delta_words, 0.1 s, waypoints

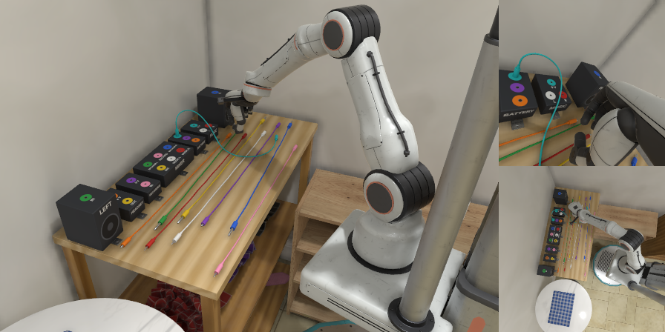R -51 703 1329, -7 99 15, -32 -16 93, 6, tips 25 47 154, 25 87 157, 9 61 105, -14 57 94, -30 55 85. Base. Camera 1620, 0 55 84, 100 -1 0

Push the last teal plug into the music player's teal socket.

R right 20 away 10 tipnear 2 cw 16 tipleft 1 open 1t500500500i500500500m500500501r500500500l500500500 B500500500
